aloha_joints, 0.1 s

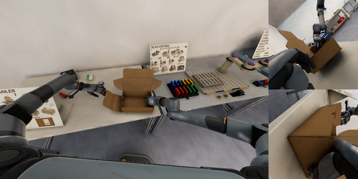R joints 34 60 -77 102 -5 -8 7, 551 -110 36, 69 1 -72, -2 100 0, 4, tips 18 41 122, 25 60 122, 6 61 123, -14 61 120. L joints 34 63 -42 65 142 -75 -106, 546 308 85, 12 -45 -88, -1 89 -46, 58, tips 17 -9 124, 27 -84 125, 6 -84 125, -16 -85 121. Torso joints 715. Base. Head 4 50. Camera 126 6 666, 65 4 -76, 6 -100 0
[0.599, 1.097, -0.742, 1.142, 2.473, -1.301, -1.846, 0.60, 0.017, -0.009, 0.124, 0.027, -0.084, 0.125, 0.006, -0.084, 0.125, -0.016, -0.085, 0.121, 0.600, 1.055, -1.346, 1.782, -0.096, -0.144, 0.123, 0.04, 0.018, 0.041, 0.122, 0.025, 0.060, 0.122, 0.006, 0.061, 0.123, -0.014, 0.061, 0.120, 0.715, 0.000, 0.000, 0.000, 0.065, 0.868]

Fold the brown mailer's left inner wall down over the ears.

[0.579, 1.033, -0.708, 1.109, 2.485, -1.312, -1.867, 0.60, 0.017, -0.010, 0.124, 0.027, -0.084, 0.125, 0.006, -0.083, 0.125, -0.016, -0.084, 0.121, 0.537, 1.027, -1.289, 1.754, -0.144, -0.132, 0.101, 0.00, 0.021, 0.067, 0.109, 0.024, 0.051, 0.119, 0.006, 0.057, 0.121, -0.014, 0.058, 0.120, 0.715, 0.000, 0.000, 0.000, 0.064, 0.868]
